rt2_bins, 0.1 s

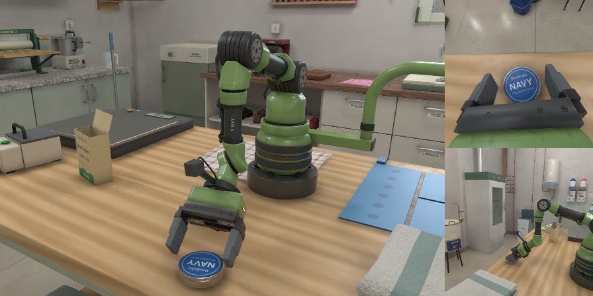R 415 16 909, 81 10 -58, 12 -99 0, 89. Camera 874 310 1271, -83 -46 -32, -48 87 0

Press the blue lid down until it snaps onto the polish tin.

0 128 128 125 128 128 128 15
